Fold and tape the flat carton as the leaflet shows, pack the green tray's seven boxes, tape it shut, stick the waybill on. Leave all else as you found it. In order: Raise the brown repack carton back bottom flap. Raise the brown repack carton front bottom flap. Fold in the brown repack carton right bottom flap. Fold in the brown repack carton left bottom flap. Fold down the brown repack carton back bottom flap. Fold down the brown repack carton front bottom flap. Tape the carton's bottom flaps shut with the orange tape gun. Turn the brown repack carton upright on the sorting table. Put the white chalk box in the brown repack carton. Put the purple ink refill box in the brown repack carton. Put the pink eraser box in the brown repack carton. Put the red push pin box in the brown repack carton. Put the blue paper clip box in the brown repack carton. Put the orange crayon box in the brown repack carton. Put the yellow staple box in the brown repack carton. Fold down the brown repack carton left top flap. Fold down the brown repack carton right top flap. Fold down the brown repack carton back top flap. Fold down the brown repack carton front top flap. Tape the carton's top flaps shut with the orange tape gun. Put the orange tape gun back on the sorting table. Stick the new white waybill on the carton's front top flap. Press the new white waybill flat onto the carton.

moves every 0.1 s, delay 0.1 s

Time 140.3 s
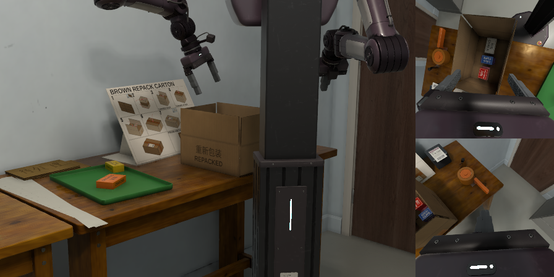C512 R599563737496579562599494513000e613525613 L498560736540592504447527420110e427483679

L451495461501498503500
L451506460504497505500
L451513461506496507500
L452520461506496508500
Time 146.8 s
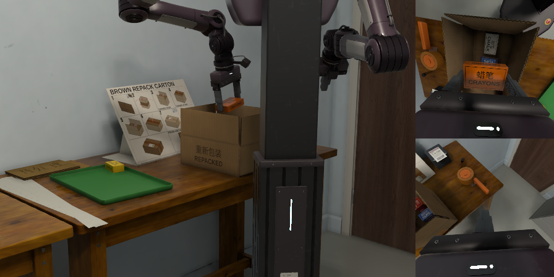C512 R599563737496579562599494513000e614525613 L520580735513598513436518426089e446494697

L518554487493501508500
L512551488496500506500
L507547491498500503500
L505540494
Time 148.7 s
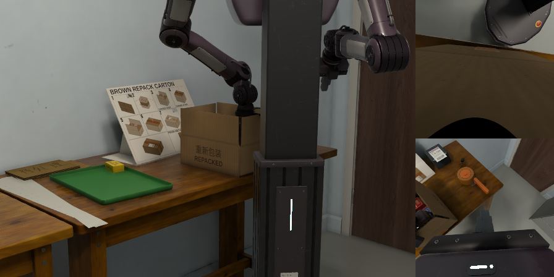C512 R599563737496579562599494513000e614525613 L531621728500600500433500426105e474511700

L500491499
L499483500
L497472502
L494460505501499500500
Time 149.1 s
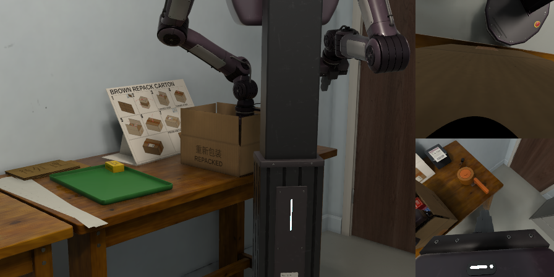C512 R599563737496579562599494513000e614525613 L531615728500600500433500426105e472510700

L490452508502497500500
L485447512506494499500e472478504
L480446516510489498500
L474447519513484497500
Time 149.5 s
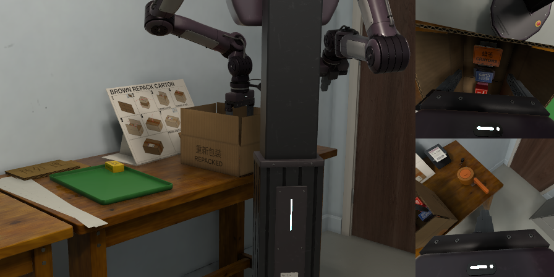C512 R599563737496579562599494513000e613525613 L526594733501600507438507422105e461502702

L467449520516481496500
L460453518517479495500
L454459513515478494500
L447469507512478493500
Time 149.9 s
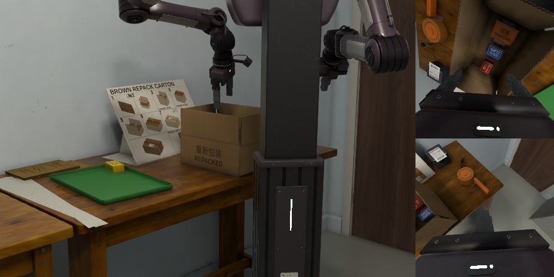C512 R599563737496579562599494513000e613525613 L510572742503595531465530411105e443493695

L443480500509479493500
L440492494505482493500
L439502490500484493500e472475452
L440511487497486494500e481476460
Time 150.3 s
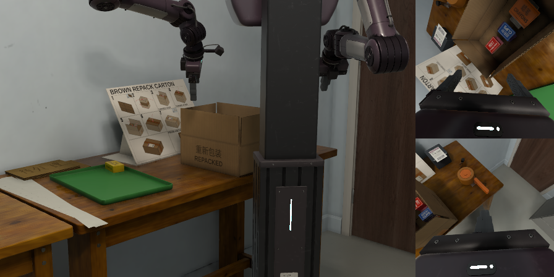C512 R599563737496579562599494513000e613525613 L485565741501591541496541409105e425484674

L442519485495487495500
L445525483492488496500
L446529483490489497500
L449532483489489497500
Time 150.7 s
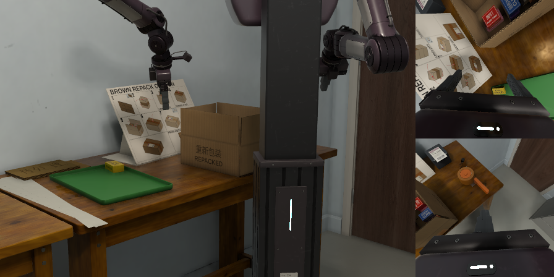C512 R599563737496579562599494513000e613525614 L459575735501595532517532407105e418476659

L451535482489488498500
L452537482488487498500
L455540482488487498500
L458540484489487499500
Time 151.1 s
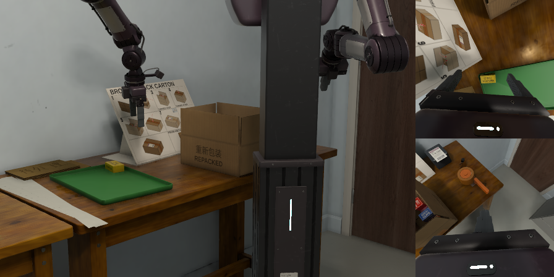C512 R599563737496579562599494513000e613525614 L436591728500599515536514408105e419478659

L462539484491487500500
L470533487493489500500
L480523490495493500500
L489512494497496500500
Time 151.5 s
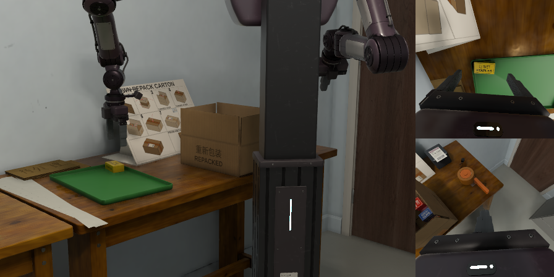C512 R599563737496579562599494513000e613525613 L420609722500600501552500415105e423488667

hold
hold
hold
hold
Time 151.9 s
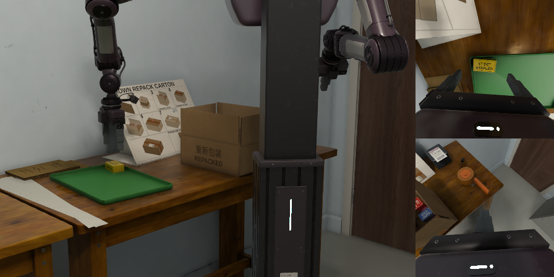C512 R599563737496579562599494513000e613525613 L419610721500600499554499416105e424489667

hold
hold
L501499500
L502499500
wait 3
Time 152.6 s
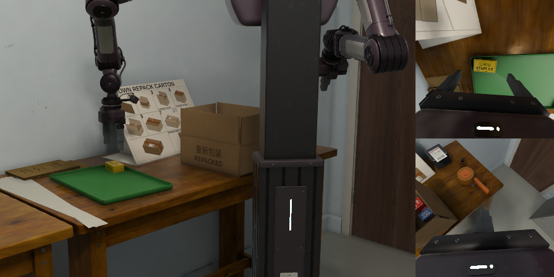C512 R599563737496579562599494513000e613525613 L419610722500600500554499416105e424489668

L501499499500500500487
hold
hold
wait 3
L501502499
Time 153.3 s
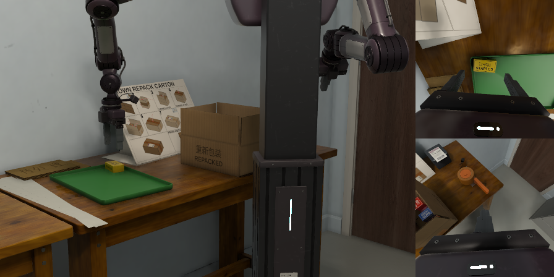C512 R599563737496579562599494513000e613525613 L419610722500600500554499416092e424489668

L501508499
L502516499
L502522499
L502525499
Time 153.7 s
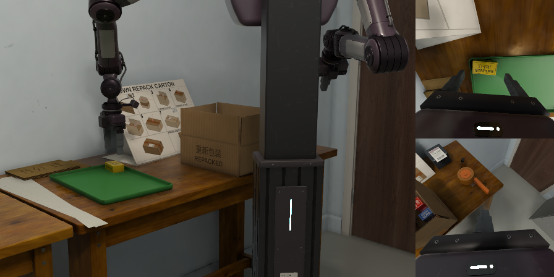C512 R599563737496579562599494513000e613525613 L419616722500600499554499416092e426492669

L501523499e513514512
L500518499
L500511500
L501505499
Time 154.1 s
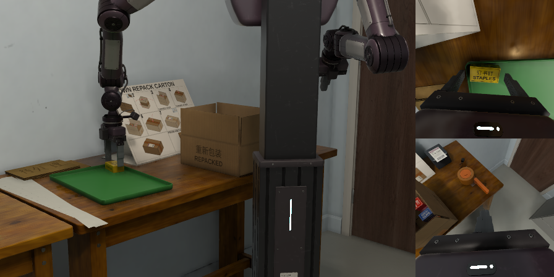C512 R599563737496579562599494513000e613525613 L419625721501600499554499416092e431498674

L501501499
hold
hold
L501499499501500500460
L501499499501500500460
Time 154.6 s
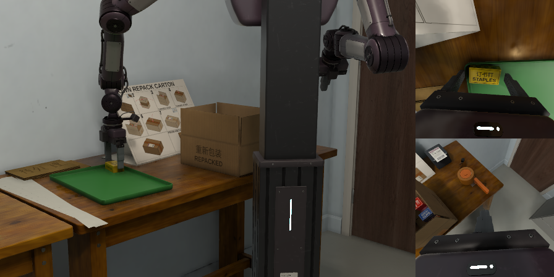C512 R599563737496579562599494513000e613525613 L419626722500600500554500416092e432500674

L501499499500500501460
hold
L501498499500500500460
L501498499500500500460
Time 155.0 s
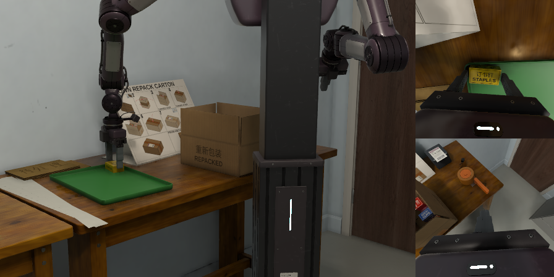C512 R599563737496579562599494513000e613525613 L419626722500600500554500416070e432500674

L501498499500500500490
L501494499500500500490
L502487500500500500490
L506476502502500500500
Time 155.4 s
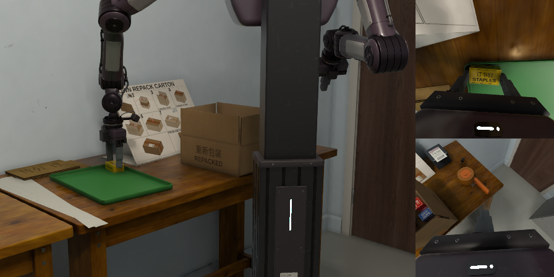C512 R599563737496579562599494513000e613525613 L419626721500600500554500416069e431499674

L512467504504501500500
L523459508506504501500
L534454513508506501500
L542452515510507501500
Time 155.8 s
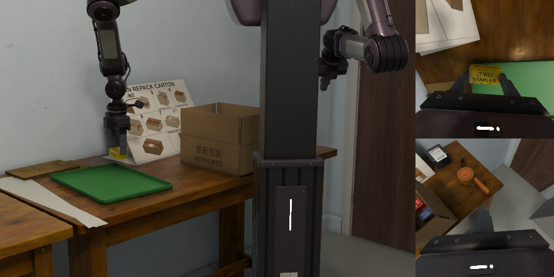C512 R599563737496579562599494513000e613525613 L425612724499600506551505414069e424490667

L546451516511509501500
L548452516510511501500
L549453516510513501500
L551455516509515501500
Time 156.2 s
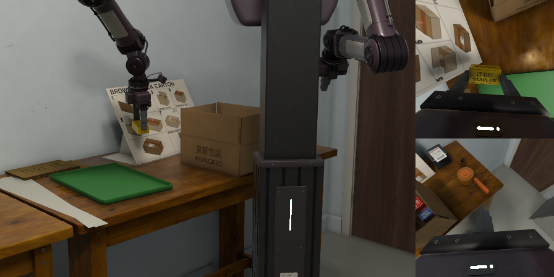C512 R599563737496579562599494513000e613525613 L444591731499598521539520410069e419480659

L553457516508517501500e500494507
L556461515507520501500e503499514
L559468514504524500500e506505522
L563479513500529500500e512511534
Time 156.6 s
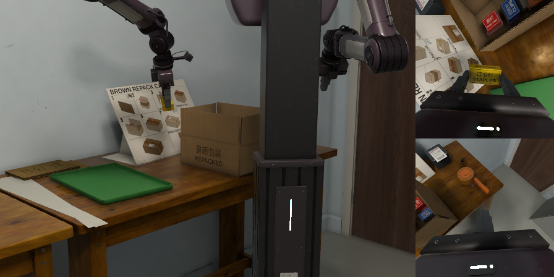C512 R599563737496579562599494513000e613525613 L467572738505594533514532406069e419477661

L564491511497532502500e521516546
L562509508493533504500e531521555
L557526504489531506500e541523558
L548539500489526508500e549523554
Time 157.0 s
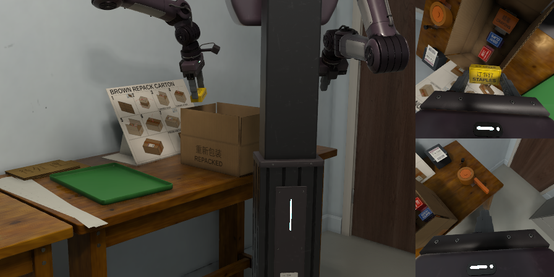C512 R599563737496579562599494513000e614525614 L495569743516596523468527409069e428484681

L540548497490521510500
L531554495492515510500
L523554495495510509500
L513550495498506507500
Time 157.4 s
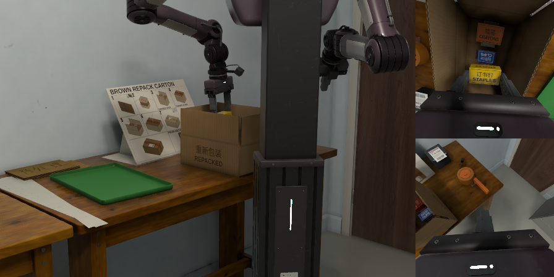C512 R599563737496579562599494513000e614525613 L513590743507600502437506422069e451495701

L506544497500502504500
L501534499500500501500
L499523499
L499513499
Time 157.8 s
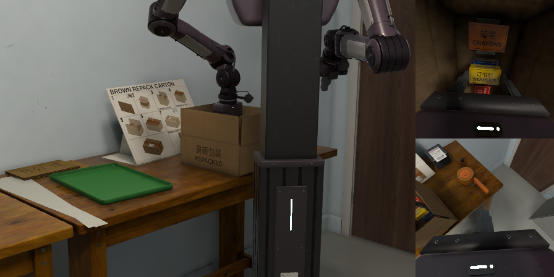C512 R599563737496579562599494513000e614525613 L517610741500600499433499426069e465503703

L500505499
L500501499
hold
hold
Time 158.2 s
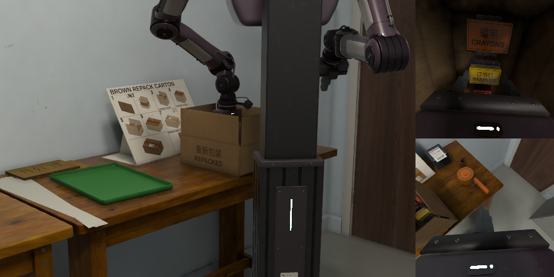C512 R599563737496579562599494513000e614525613 L517614741500600500433500426069e466505702

hold
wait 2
L499499498
hold
hold
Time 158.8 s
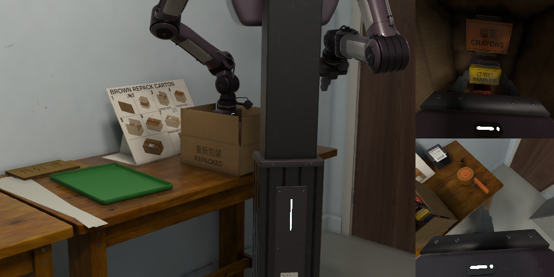C512 R599563737496579562599494513000e613525613 L516614741500600500433500426069e466505702

hold
L500500499500500500516
hold
hold
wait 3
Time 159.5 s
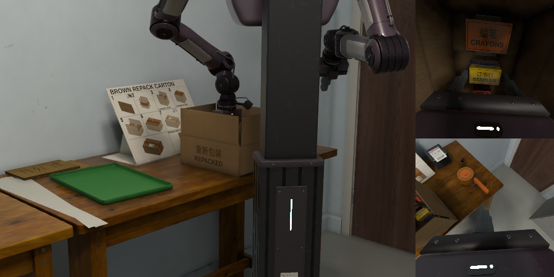C512 R599563737496579562599494513000e614525613 L516614741500600500433500426085e466505702

hold
hold
L499496499
L499491499
L500482500
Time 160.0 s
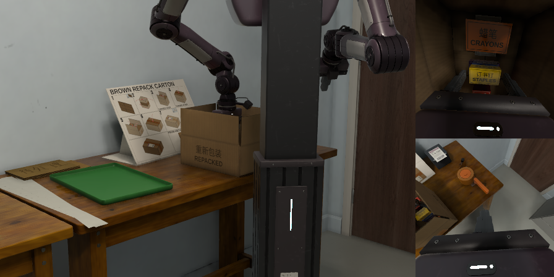C512 R599563737496579562599494513000e614525613 L516614741500600500433500426085e466505702

L500471500501499500500
L498464500501494498500
L497463501502488496500
L495467502504480494500e474489491
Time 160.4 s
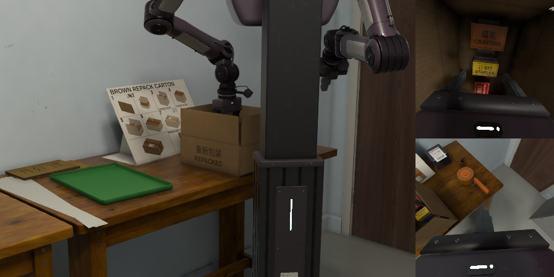C512 R599563737496579562599494513000e613525613 L516602741502600501436502423085e460501702

L493472502505473491500
L492476501505470488500
L491478499506469487500
L490479498507469486500
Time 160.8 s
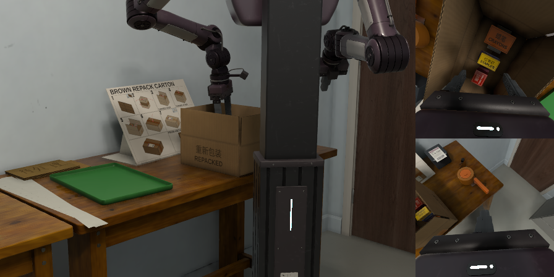C512 R599563737496579562599494513000e613525613 L513589743513599511470514406085e446498695

L489478496508469485500
L487478492508470485500
L485478488508470484500
L483479484508470484500
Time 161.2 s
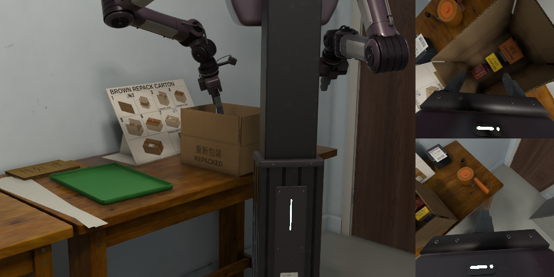C512 R599563737496579562599494513000e613525613 L507578740525591533527526408085e428494672

L480481481507470485500
L478483480506469486500
L476486480505468488500
L476488482504468489500
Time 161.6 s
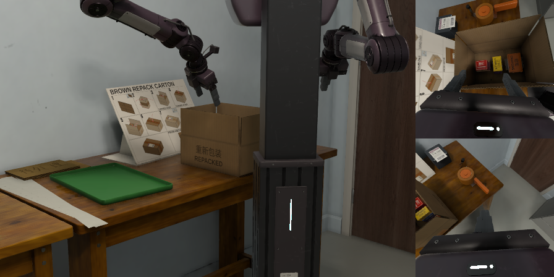C512 R599563737496579562599494513000e613525613 L499571733525582552567524430085e421486658

L477490486503467491500
L479492490502467493500
L481493493502469494500
L485495495502474495500e501504502
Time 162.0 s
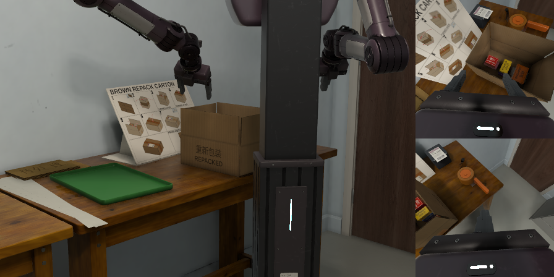C512 R599563737496579562599494513000e613525614 L488566727506577563595514474085e418481650

L490497497502482497500
L495497499502490499500
L498499498
hold
